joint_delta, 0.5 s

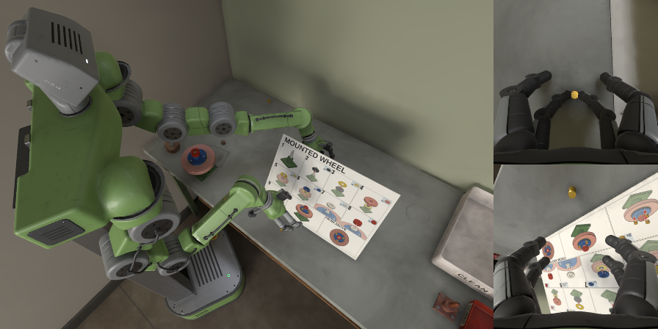R joints -6 -44 57 108 134 109 67, 453 -210 121, 54 -14 -83, 18 98 -5, 90, tips 19 -53 146, 18 53 146, -18 53 147, -18 -53 147. L joints -13 43 24 15 48 -76 52, 705 -51 31, 22 -46 -86, -90 -43 0, 73, tips 18 44 146, 18 -45 147, -18 -14 150, -18 12 149. Torso joints 739. Base. Camera 218 -547 1017, 17 55 -82, 91 -40 -8

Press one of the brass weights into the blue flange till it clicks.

R499499496501502495503500t500500500i500501500m500500500r500501500 L516409611533514437542499t500500500i500500500m500515495r500482492 T502 B500500500
